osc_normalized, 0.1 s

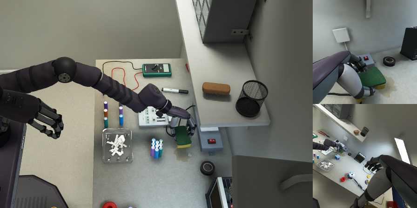R 367 -193 1456, 0 0 -100, 100 0 0, 114, tips 15 -24 137, 21 109 141, 4 109 141, -13 110 136, -28 111 118. L 878 110 905, 19 -48 -86, -98 -8 -17, 41, tips 17 -9 140, 21 -66 141, 4 -65 141, -13 -60 137, -27 -61 121. Camera 593 -736 2242, 11 61 -79, 99 -9 7

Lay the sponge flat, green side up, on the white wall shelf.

[0.000, 0.000, 0.000, 0.000, 0.000, 0.000, -1.00, 0.000, 0.000, 0.000, 0.000, 0.000, 0.000, 0.000, 0.000, 0.000, 0.000, 0.000, 0.000, 0.000, 0.000, 0.000, 0.000, 0.000, 0.000, 0.000, 0.000, 0.000, 0.55, 0.000, 0.000, 0.000, 0.000, 0.000, 0.000, 0.000, 0.000, 0.000, 0.000, 0.000, 0.000, 0.000, 0.000, 0.000]
